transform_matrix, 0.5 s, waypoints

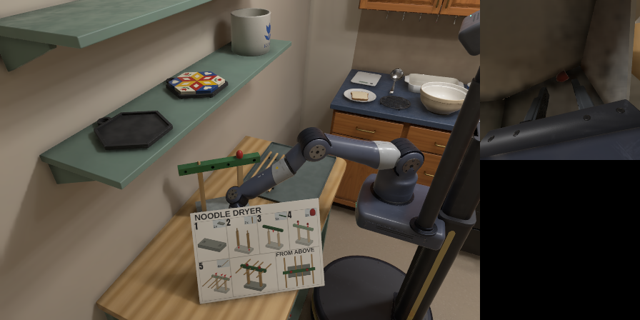R 483 518 921, -43 77 -47, 89 45 -7, 44. Base. Camera 142 1182 1865, 37 -73 -58, -90 -44 -2
matrix: -0.160 0.889 -0.430 0.483 0.446 0.453 0.772 0.518 0.881 -0.068 -0.469 0.921; gripper: 0.044
base: 0.000 0.000 0.000

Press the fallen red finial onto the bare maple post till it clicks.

matrix: -0.218 0.854 -0.473 0.475 0.381 0.520 0.764 0.529 0.898 -0.014 -0.439 0.902
